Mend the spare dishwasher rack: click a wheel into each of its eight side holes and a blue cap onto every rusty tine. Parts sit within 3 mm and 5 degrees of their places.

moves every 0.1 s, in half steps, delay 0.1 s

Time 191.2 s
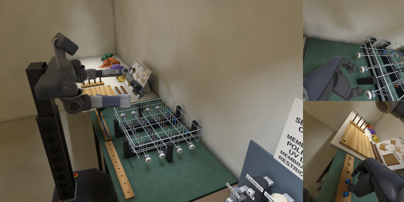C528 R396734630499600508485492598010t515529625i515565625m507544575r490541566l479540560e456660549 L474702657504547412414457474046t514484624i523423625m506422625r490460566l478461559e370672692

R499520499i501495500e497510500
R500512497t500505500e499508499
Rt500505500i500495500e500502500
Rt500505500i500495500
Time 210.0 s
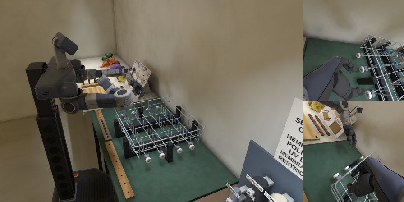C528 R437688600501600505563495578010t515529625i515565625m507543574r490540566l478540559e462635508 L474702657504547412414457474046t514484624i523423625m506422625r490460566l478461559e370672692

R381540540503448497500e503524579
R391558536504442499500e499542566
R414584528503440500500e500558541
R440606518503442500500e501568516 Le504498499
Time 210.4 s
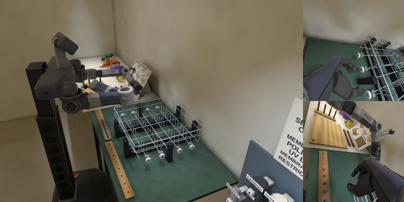C528 R412699610501600506526494596010t515529625i515565625m507543574r490540566l478540559e463640526 L474702657504547412414457474046t514484624i523423625m506422625r490460566l478461559e370671692

R460616510504448499500e499566501
R473614506504458499500e496562501
R484596504503472500500e494554500
R493570501503484500500e493542498
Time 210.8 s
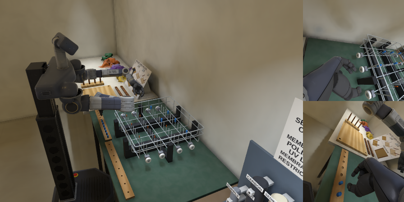C528 R403724612499600508490492599010t515529625i515565625m507543574r490540566l478540559e462654529 L474702657504547412414457474046t514484624i523423625m506422625r490460566l478461559e370671692

R497538497
R500512497
R500500497500500500500
hold
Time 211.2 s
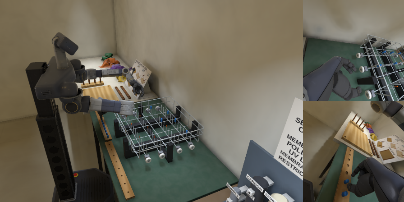C528 R403731612498600509485491598010t515529625i515565625m507543574r490540566l478540559e462660529 L474702657504547412414457474046t514484624i523423625m506422625r490460566l478461559e370671692

hold
R497512500
R496524501
R497526500
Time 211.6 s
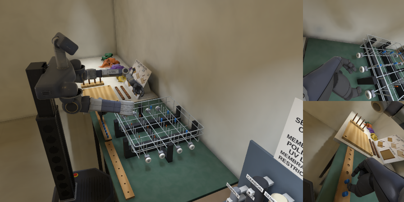C528 R402733613498600509485491598010t515529625i515565625m507543574r490540566l478540559e461663529 L474702657504547412414457474046t514484624i523423625m506422625r490460566l478461559e370671692

R499524499t500505500i501496500
R499520499i501495500
R499512499t500506500i501495500
R499506499t500505500i500495500
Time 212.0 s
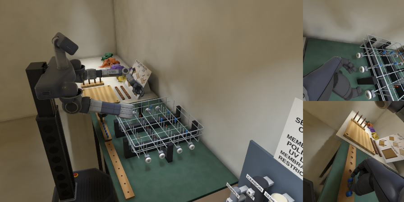C528 R402737613498600509485491598004t515533625i516561626m507543574r490540566l478540559e460666529 L474702657504547412414457474046t514484624i523423625m506422625r490460566l478461559e370671692

Rt500505500i500495500
Rt500501500i500498500
Rt501505498i501495498r500500499
Rt501509496i502491496m500500497r500500497l501500498
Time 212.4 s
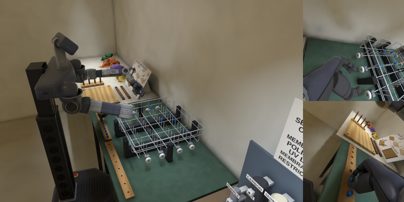C528 R402738613498600509485491598001t515535625i516559626m507543574r490540566l478540559e460667529 L474702657504547412414457474046t514484624i523423625m506422625r490460566l478461559e370671692

R499496496t501511496i502490496
R499476496m500500497r500500497l501501497
R500454497500504500500m500500497r500500497
R504432496500508500500m500500497r500500497l500500498e510450502
